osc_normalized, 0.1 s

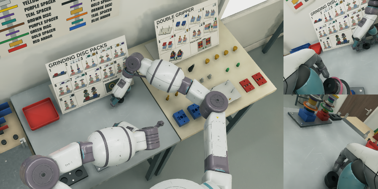R 811 -169 3, 0 1 -100, -34 94 1, 28, tips 24 24 133, 24 92 135, 8 54 92. L 558 -54 150, -1 -3 -100, -90 -44 2, 27, tips 24 -25 133, 25 -91 135, 9 -54 93. Base. Camera 86 334 1676, 36 -33 -87, -50 -86 11

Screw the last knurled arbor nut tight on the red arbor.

[0.000, 0.000, 0.000, 0.000, 0.000, 0.000, 0.53, 0.000, 0.000, 0.000, 0.000, 0.000, 0.000, 0.000, 0.000, 0.000, -0.004, -0.005, -0.002, 0.004, -0.006, 0.287, 0.54, 0.000, 0.000, 0.000, 0.000, 0.000, 0.000, 0.000, 0.000, 0.000, 0.000, 0.000, 0.000]
